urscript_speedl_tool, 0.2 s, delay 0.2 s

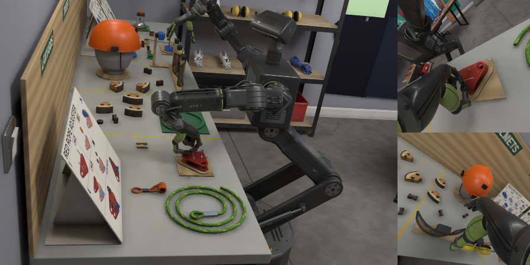R -14 578 2160, 0 100 -1, -100 0 1, 96, tips 15 -12 123, 21 106 124, 4 106 125, -13 107 122, -28 104 102. L 49 771 1397, -1 100 3, -89 1 -46, 10, tips 18 -30 107, 18 -64 109, 6 -45 63, -10 -43 56, -22 -42 51. Base. Camera 1659, 5 44 90, 99 -12 0

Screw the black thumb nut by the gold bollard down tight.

speedl(in_tool([0.001, 0.002, 0.001, 0.00, 0.00, 0.00]), a=5) # right
rq_move(0) # right
set_thumb([0.000, 0.000, 0.000]) # right
set_index([0.000, 0.000, 0.000]) # right
set_middle([0.000, 0.000, 0.000]) # right
set_ring([0.000, 0.000, 0.000]) # right
set_little([0.000, 0.000, 0.000]) # right
speedl(in_tool([0.000, 0.000, 0.002, 0.00, 0.00, 0.00]), a=5) # left
rq_move(203) # left
set_thumb([0.000, 0.000, 0.000]) # left
set_index([-0.003, -0.010, -0.001]) # left
set_middle([0.000, 0.006, 0.028]) # left
set_ring([0.000, 0.011, 0.019]) # left
set_little([0.000, 0.008, 0.025]) # left
set_base([0.000, 0.000, 0.00])
